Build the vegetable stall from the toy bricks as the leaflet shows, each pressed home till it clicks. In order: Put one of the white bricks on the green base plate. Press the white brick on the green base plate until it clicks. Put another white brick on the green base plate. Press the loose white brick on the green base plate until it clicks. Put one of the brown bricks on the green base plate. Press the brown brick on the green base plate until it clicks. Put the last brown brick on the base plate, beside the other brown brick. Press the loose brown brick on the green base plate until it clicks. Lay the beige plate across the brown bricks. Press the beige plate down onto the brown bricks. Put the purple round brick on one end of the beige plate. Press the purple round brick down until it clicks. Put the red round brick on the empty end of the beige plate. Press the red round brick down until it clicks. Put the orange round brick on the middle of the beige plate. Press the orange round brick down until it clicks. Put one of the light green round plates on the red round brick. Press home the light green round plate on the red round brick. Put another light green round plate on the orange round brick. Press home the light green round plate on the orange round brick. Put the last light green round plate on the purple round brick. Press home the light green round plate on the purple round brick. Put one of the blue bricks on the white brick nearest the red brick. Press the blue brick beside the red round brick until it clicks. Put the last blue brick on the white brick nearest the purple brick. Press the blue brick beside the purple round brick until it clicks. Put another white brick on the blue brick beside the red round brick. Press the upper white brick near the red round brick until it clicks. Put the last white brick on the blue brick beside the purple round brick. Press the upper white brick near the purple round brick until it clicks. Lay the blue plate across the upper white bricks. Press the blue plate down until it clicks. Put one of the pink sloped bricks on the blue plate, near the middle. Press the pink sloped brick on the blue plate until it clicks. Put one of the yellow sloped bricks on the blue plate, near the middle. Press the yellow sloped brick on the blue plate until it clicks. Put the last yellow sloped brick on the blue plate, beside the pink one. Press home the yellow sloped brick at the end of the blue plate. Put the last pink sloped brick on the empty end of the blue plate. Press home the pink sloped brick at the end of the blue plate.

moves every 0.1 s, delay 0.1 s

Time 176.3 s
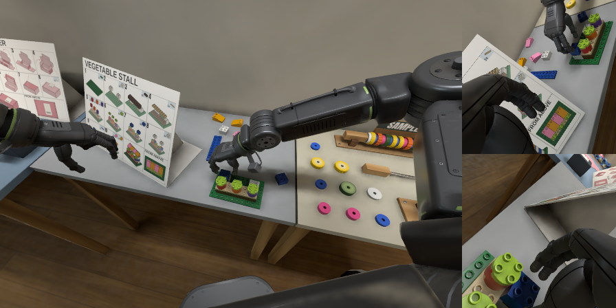C550 R497614330500600500403500522044t513508605i519565605m505565606r492534549l481535544e587539313 L426581313500600500423500436054t512494604i520427605m506427605r492466555l482467550e373540235 E490550

R520502495l501498504
R514507496t500503500r500500502l500500503
R508510497m501500500r500500502
R503511498l500500502
R501512499r500500502e497504503
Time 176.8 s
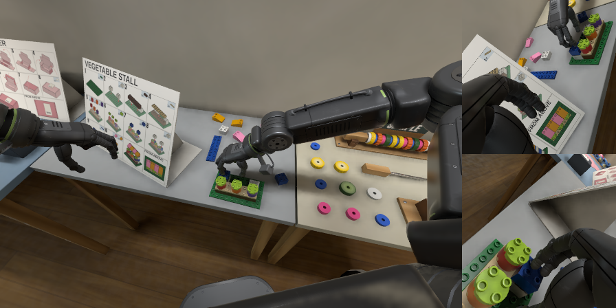C550 R502616329500600500403500522042t513512605i520566605m505567605r492534554l482533549e591540311 L426581313500600500423500436054t512494604i520427605m506427605r492466555l482467550e373540235 E490550

R501512499e496504503
R501514499i500501500m500501501r500500501
R501515499
R501515499m500503502
R502513500i500503500m500504502
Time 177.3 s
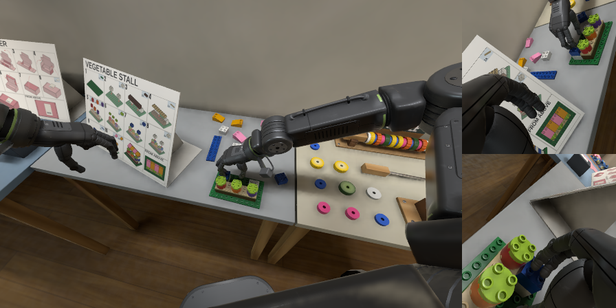C550 R501617330498600501403497522039t513512605i520564605m505564603r492534555l482533550e591542312 L426581314500600500423500436054t512494604i520427605m506427605r492466555l482467550e372540236 E490550

R502507500i500504501m500505503
R502499500i500505501
R502491500i500505501m500506504
R501484500
R500484499
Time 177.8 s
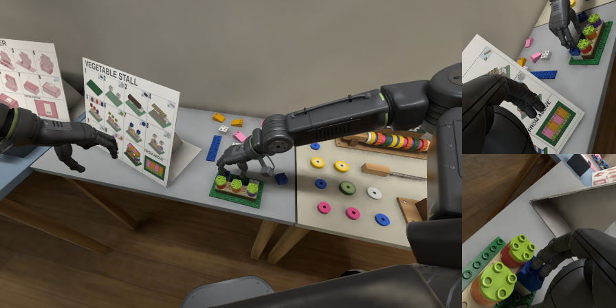C550 R502615329499600500403499522044t513512605i520569606m505569607r492534555l482533550e591540311 L426581314500600500423500436054t512494604i520427605m506427605r492466555l482467550e373539235 E490550

Ri500499500m500500499
Ri500498500m500498499
Rm500497499
Rm500498499
hold
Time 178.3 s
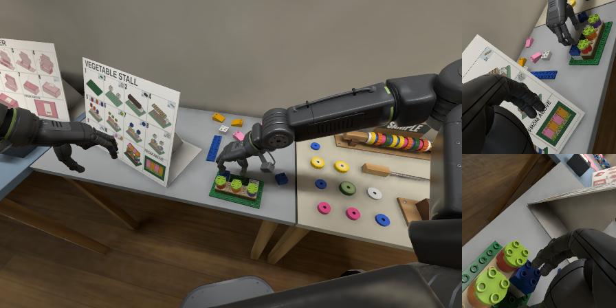C550 R502613329500600500403500522043t513512605i520567606m505568606r492534555l482533550e591539310 L426580313500600500423500436054t512494604i520427605m506427605r492466555l482467550e373539235 E490550

R501498499500499500500t500497500i500502500m500502500
R506491499500498500500t500493500i500506500m500507500
R513483500500495500500i500506500
R529481501500490500500
R544484502500485500500
R558490503500480500500e544515467
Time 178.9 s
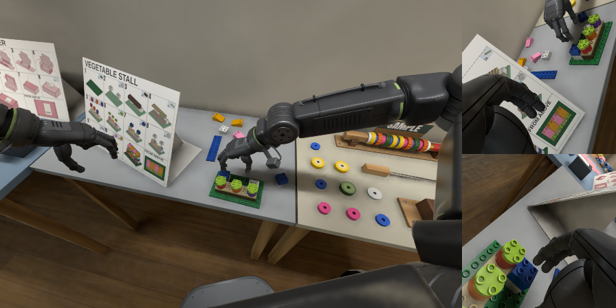C550 R506609329500600500402500518055t513506605i520573606m505573606r492534555l482533550e595538308 L426581313500600500423500436054t512494604i520427605m506427605r492466555l482467550e373540234 E490550

R566495503500477501500e543520464
R571502503500475501500e536521466
R570508503500475500500
R561519502499478500500
R548528502499483500500
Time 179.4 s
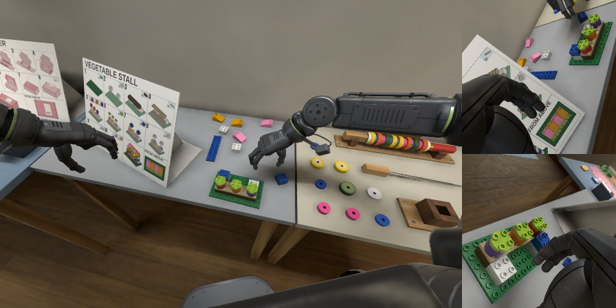C550 R530608331500600501401500489056t513505605i520573606m505573605r492534555l482533550e611545295 L426581313500600500423500436054t512494604i520427605m506427605r492466555l482467550e372540235 E490550

R531531501499489500500
R517529500500494499500
R507520499
hold
hold
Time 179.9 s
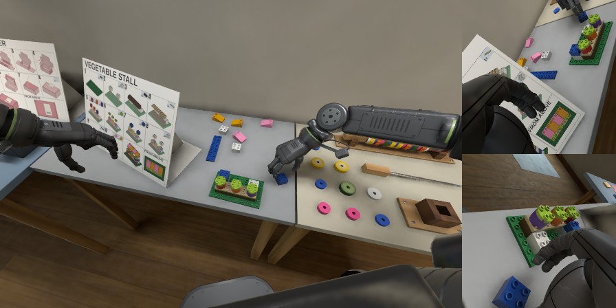C550 R542619332500600500404500473056t513505605i520573606m505573605r492534555l482533550e614551291 L426581313500600500423500436054t512494604i520427605m506427605r492466555l482467550e372540235 E490550

hold
hold
R500507500t500502500i500498500m500497500
R499514500t500504500i500496500m500495500
R499519500m500495500
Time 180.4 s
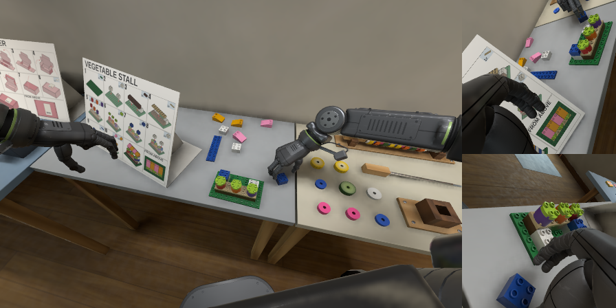C550 R542621332500600500404500473052t513507605i520571606m505571606r492534555l482533550e613551292 L426581313500600500423500436054t512494604i520427605m506427605r492466555l482467550e372540235 E490550

R500520500t500504500i500496500m500495500
R500515499t500503500i500495500m500495500
R500510499t500504500i500495500m500495500
R500504499t500504500i500495500m500495500
Rt500504500i500494500m500495500
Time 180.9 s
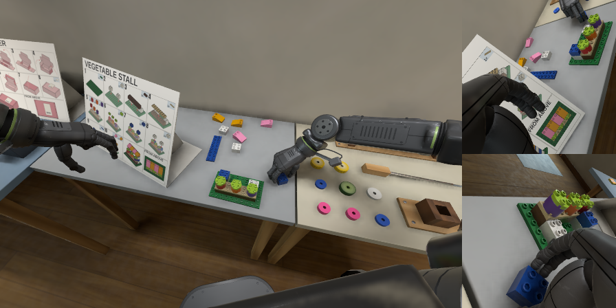C550 R542627332500600500404500473039t513512605i520565606m505564606r492534555l482533550e612553294 L426581313500600500423500436054t512494604i520427605m506427605r492466555l482467550e372540235 E490550

Rt500504500i500495500m500494500
Rt500504500i500494500m500494500
Rt500505500i500494500m500494500
Rt500505500i500494500m500494500
Rt500502499i500498499m500499499
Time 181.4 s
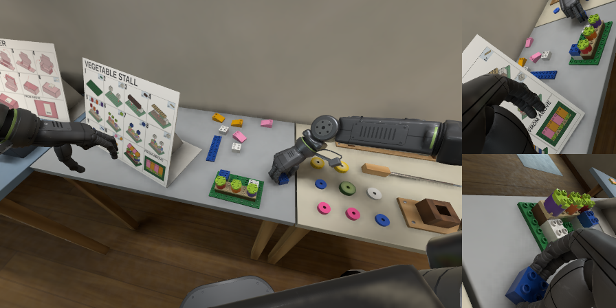C550 R542627332500600500404500473029t513516605i520557606m505557606r492534555l482533550e612553293 L426581313500600500423500436054t512494604i520427605m506427605r492466555l482467550e372540235 E490550

Rt500511498i500496499m500496498r500500499l501500499
R501498499t501520495i499492497m500492496r500500497l501500498
R500487499t502525493i499489497m500489496e501493499 Le500500501
R499473499500501500500l501500498e503489496
R495456498500504500500i498488496m499488495r500500498l501500498e505485493
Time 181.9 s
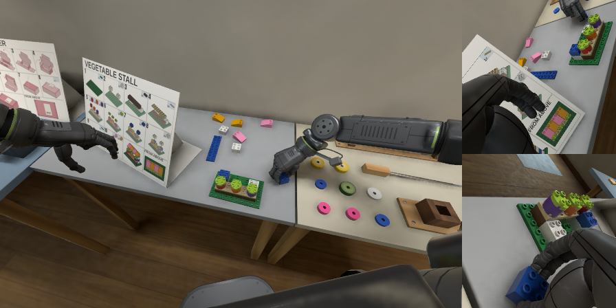C550 R542625332500600500404500473026t513518604i520556605m506556605r492534553l482533548e612553293 L426581313500600500423500436054t512494604i520427605m506427605r492466555l482467550e372540235 E490550

R488445496500508500500r500500498e506482491
R470447491500517500500r500500498l500500498e503482495
R453457487500527500500e495480504
R442475484500533500500r500500498l500500498e488478513
R441491484500534501500e480478521
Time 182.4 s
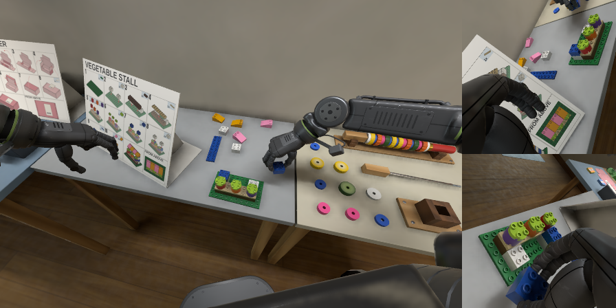C550 R530606329502600500400502498026t513517604i519556605m505556605r492534550l482533545e612545292 L426581313500600500423500436054t512494604i520427605m506427605r492466555l482467550e372540235 E490550

R454505486500526502500e480485521
R470513489500517503500i499488497r500501498l500501499e483493517
R485513493
hold
R498504498
